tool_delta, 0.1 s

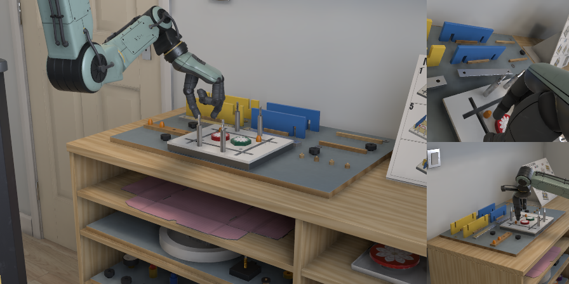R -22 399 1496, 0 100 0, 100 0 -8, 11, tips 19 35 148, 21 78 150, 8 52 88, -13 49 80. Base. Camera 495, 0 31 95, 100 0 0

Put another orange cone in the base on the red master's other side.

R506456498501500468501t500499500i499500500m500500501r500500500 B500500500
